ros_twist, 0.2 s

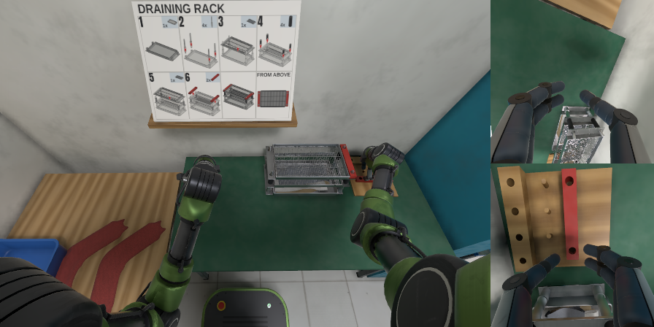R 641 -551 879, 1 -20 -98, -100 -2 0, 35, tips 0 -27 146, 12 25 146, -12 26 147. L 487 120 1064, 26 4 -96, 95 16 26, 22, tips 0 20 145, 12 -19 146, -12 -19 146. Base. Head 0 55. Camera 106 -2 1716, 57 0 -82, 0 -100 0

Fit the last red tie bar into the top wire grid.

right_twist: {linear: {x: -0.001, y: 0.009, z: -0.057}, angular: {x: -0.01, y: 0.01, z: -0.07}}
right_gripper: {position: 0.036}
right_thumb: {thumb_x: 0.000, thumb_y: 0.000, thumb_z: 0.000}
right_index: {index_x: 0.000, index_y: 0.000, index_z: 0.000}
right_middle: {middle_x: 0.000, middle_y: 0.000, middle_z: 0.000}
left_twist: {linear: {x: 0.000, y: 0.000, z: 0.000}, angular: {x: 0.00, y: 0.00, z: 0.00}}
left_gripper: {position: 0.022}
left_thumb: {thumb_x: 0.000, thumb_y: 0.000, thumb_z: 0.000}
left_index: {index_x: 0.000, index_y: 0.000, index_z: 0.000}
left_middle: {middle_x: 0.000, middle_y: 0.000, middle_z: 0.000}
cmd_vel: {linear: {x: 0.000, y: 0.000}, angular: {z: 0.00}}
head: {pan: 0.00, tilt: 0.00}
